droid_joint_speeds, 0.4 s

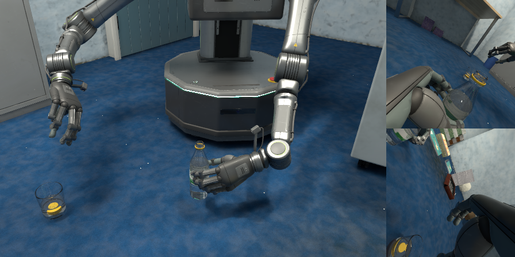R joints -10 56 101 60 -29 -51, 549 -595 245, 51 -34 -79, 71 69 16, 70, tips 18 12 148, 28 99 149, 8 100 149, -12 48 78, -26 47 71. L joints 38 -10 27 75 -64 -37, 565 -161 114, -56 -71 -42, -78 62 -1, 56, tips 19 -20 148, 25 -94 149, 5 -93 148, -15 -88 144, -32 -91 130. Torso joints 171. Camera 1418 -242 772, -86 5 -51, 6 100 0

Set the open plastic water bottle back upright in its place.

[0.00, 0.00, 0.00, 0.00, 0.00, 0.00, 0.39, 0.000, 0.000, 0.000, 0.000, 0.000, 0.000, 0.000, 0.000, 0.000, 0.000, 0.000, 0.000, 0.000, 0.000, 0.000, 0.04, 0.05, 0.00, 0.01, -0.06, 0.03, 0.28, -0.001, 0.041, 0.000, 0.001, -0.038, 0.000, 0.000, -0.037, 0.003, 0.000, -0.040, 0.000, 0.000, -0.031, 0.000, 0.000]
